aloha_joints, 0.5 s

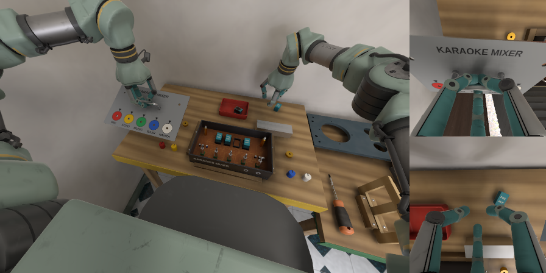R joints 98 10 -111 44 -100 87 -53, 699 -124 73, 17 3 -99, -50 -86 -11, 36, tips 0 -25 147, 23 13 147, -23 13 147. L joints 116 59 -104 110 -113 114 -48, 441 325 160, 0 0 -100, 50 -86 0, 0, tips 0 7 146, 5 -2 146, -6 -3 145. Torso joints 266. Base. Camera 100 21 494, 59 16 -79, 25 -97 0
[2.019, 1.034, -1.815, 1.923, -1.974, 1.994, -0.835, 0.00, 0.000, 0.007, 0.146, 0.005, -0.002, 0.146, -0.006, -0.003, 0.145, 1.718, 0.177, -1.934, 0.775, -1.739, 1.521, -0.918, 0.25, 0.000, -0.025, 0.147, 0.023, 0.013, 0.147, -0.023, 0.013, 0.147, 0.266, 0.000, 0.000, 0.000]

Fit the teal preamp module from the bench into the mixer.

[2.022, 1.035, -1.815, 1.922, -1.973, 1.997, -0.839, 0.07, 0.000, -0.009, 0.136, -0.015, 0.008, 0.131, 0.013, 0.007, 0.131, 1.679, 0.248, -1.923, 0.747, -1.768, 1.453, -0.559, 0.25, 0.000, -0.026, 0.146, 0.023, 0.014, 0.147, -0.023, 0.013, 0.147, 0.266, 0.000, 0.000, 0.000]
